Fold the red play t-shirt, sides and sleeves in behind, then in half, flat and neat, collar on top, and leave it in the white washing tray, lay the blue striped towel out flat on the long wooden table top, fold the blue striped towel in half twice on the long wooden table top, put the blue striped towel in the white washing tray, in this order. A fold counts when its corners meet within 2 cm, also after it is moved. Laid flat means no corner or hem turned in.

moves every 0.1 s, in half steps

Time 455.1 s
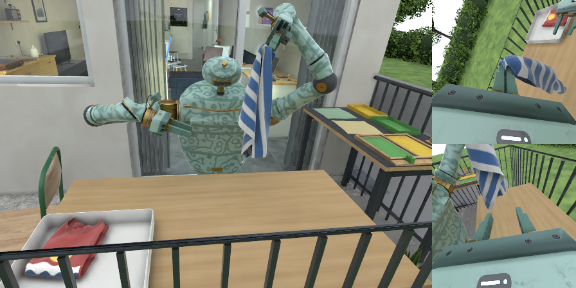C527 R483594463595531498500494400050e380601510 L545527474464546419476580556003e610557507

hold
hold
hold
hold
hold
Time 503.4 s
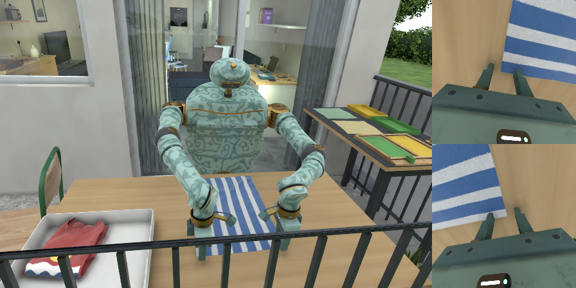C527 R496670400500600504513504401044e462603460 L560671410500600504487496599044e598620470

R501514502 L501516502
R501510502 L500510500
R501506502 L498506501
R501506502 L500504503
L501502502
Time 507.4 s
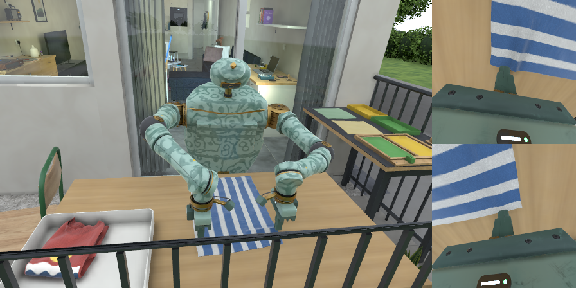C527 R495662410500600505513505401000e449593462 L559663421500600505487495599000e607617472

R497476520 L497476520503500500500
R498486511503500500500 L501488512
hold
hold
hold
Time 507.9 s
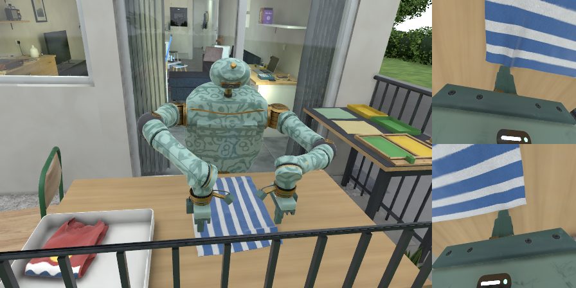C527 R495659413500600507513507401000e448591462 L559660424500600506487494599000e608615473

R503504498498500501511 L497504500500500500511
R506510491496500501522 L496510495497500500522
R509516486494500499500 L498516491494500499500
R509518486494500499511 L498518491493500500511
R510520483494500499500 L498522491493500500500
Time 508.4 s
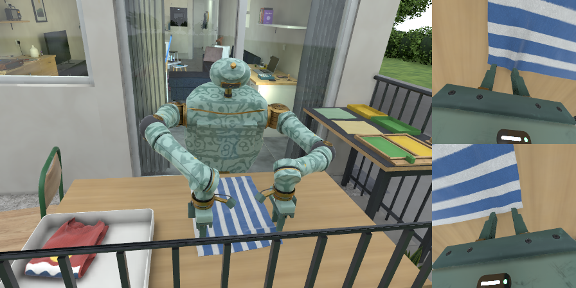C527 R496663410500600504513504401033e450593462 L558663422500600504487497599033e608617473

R511522485493500500511 L498522491494500499511
R509522488 L500522493
R504520492497500500500 L499518496497500500500
R500518497497500500500 L499516498
R500516500 L498516501
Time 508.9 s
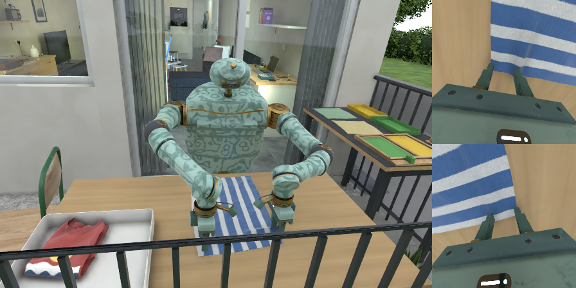C527 R498668407500600500513500401044e453597461 L558669420500600500487500599044e607621473

R501516502 L498516501498500501500
R501514502 L500516500
R500514500 L501514502
R498512501 L500512503
R500510503 L501510502
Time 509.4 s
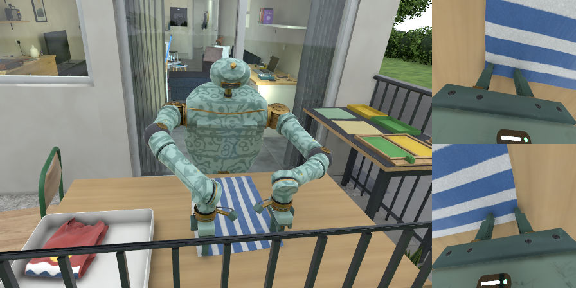C527 R498673407500600500513500401044e453599461 L558673420500600500487500599044e607624474

R500508503 L500508500
hold
hold
R500508503500500500492 L501506502500500500491
R499508506500500500490 L501506502500500500490
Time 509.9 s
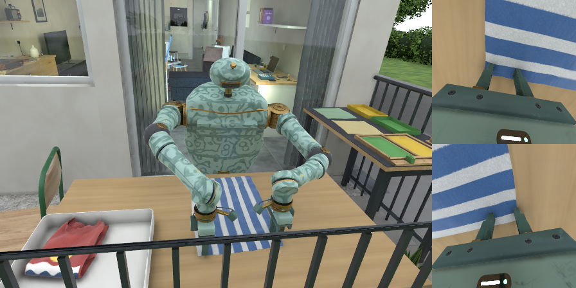C527 R498673407500600500513500401036e453600461 L558674420500600500487500599036e607624474

R499508508500500500495 L500506500500500500496
R499508508503500500490 L500506500502500499490
R499506508503500500494
R499506506500500500497 L500506500500500500496
R499506508
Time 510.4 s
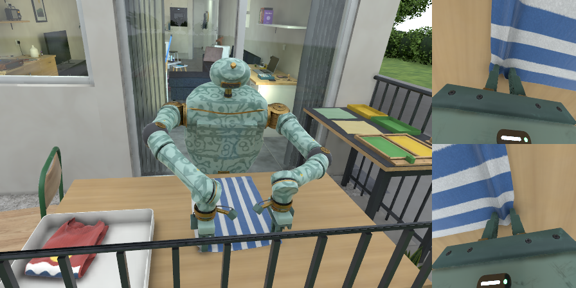C527 R498673409500600500513500401021e452599461 L558674420500600500487500599022e607624474

R499506508500500500492 L501506502500500500492
R499506508
R498506507500500500496 L500506500500500500496
R499506508
R499506508501500502497 L500506500502500499496
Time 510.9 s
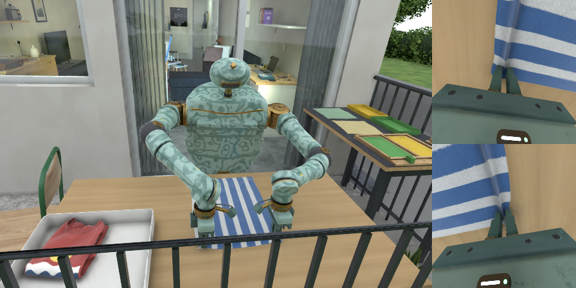C527 R498673411500600499513499401009e450598461 L558674420499600499487500599011e607624474

R499506508
R498506507502500499504 L501506502
hold
hold
hold
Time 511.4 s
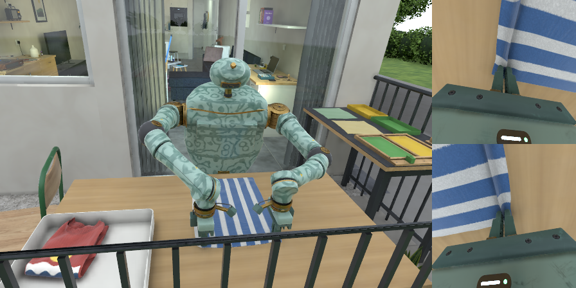C527 R498673412501600500513500401005e449598461 L558674420500600500488500599006e606624474

R500506503501500502495
hold
hold
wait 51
R498498504 L501498504
R498490507 L502488506
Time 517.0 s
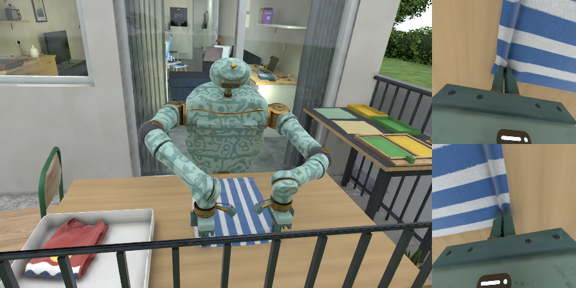C527 R498673412500600500513500401002e449598461 L558673421500600500487500599004e607624474

R499478508 L500478507500500500495
R498468511 L500470510
R498466514 L499468513
R498466514 L498464514
R497462517 L497462517
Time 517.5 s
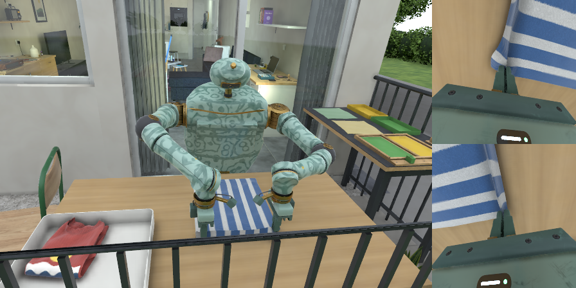C527 R497666415500600500513500401002e446592462 L558667423500600500487500599002e609619474

R498460521 L498460521
R498458524 L498460524
R496458525 L496458525
R495458531499500498500 L495458531499500498500
R496456538497500500500 L496456538497498500500
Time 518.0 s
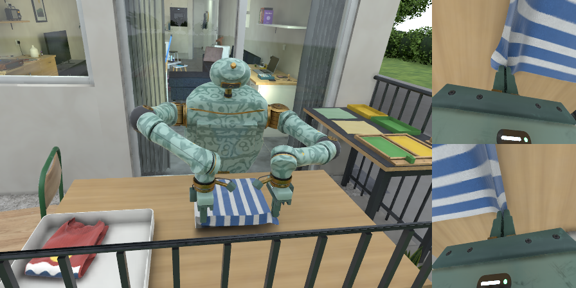C527 R496654421500600499513499401002e440585465 L557655429500600499488501599002e613612474

R495452544494500499500e471458521 L495454544496498501500
R495454544493500500500 L495456544493500500500
R494462539494500499500 L496462538493500500500e517480510
R495472531496500501500 L497472530494500499500
R497484517 L497484517
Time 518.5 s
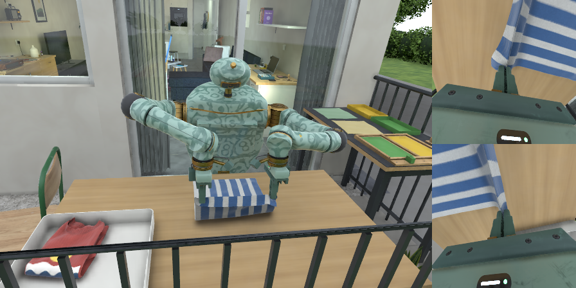C527 R495644432500600493513493401002e433576471 L555645439500600493487507599002e618605477

hold
hold
hold
hold
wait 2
B497500500
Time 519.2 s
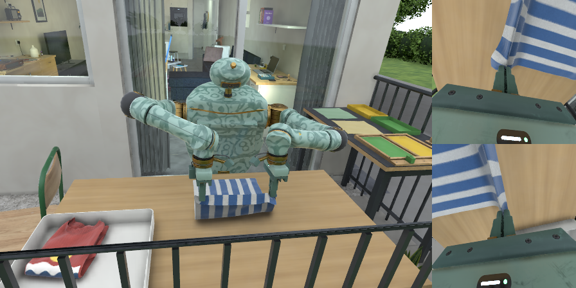C527 R495643432500600493513494401002e433575471 L555644440500600493487507599002e618604477

B487499500
B472498500
B457497500
R500494510497500500500 B448496501
B444495501
